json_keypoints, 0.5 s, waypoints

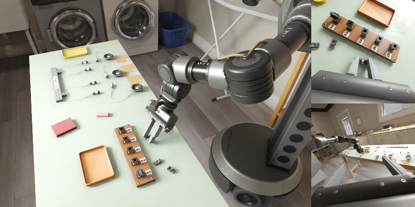R 439 -97 315, 15 98 -14, 99 -15 -3, 110. L 483 604 16, 29 50 -82, 87 -50 0, 24. Camera 258 1101 654, 28 -70 -66, -93 -37 0
{"right": {"points": [421.1, -214.2, 331.3, 374.4, -86.8, 316.4, 502.9, -106.5, 312.8]}, "left": {"points": [448.9, 544.5, 114.5, 502.3, 593.2, 16.2, 463.9, 615.3, 16.3]}}

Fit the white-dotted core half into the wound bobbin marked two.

{"right": {"points": [421.1, -214.2, 331.4, 374.4, -86.8, 316.5, 502.9, -106.6, 312.9]}, "left": {"points": [472.0, 535.4, 127.2, 493.9, 601.0, 28.7, 474.0, 604.5, 28.7]}}
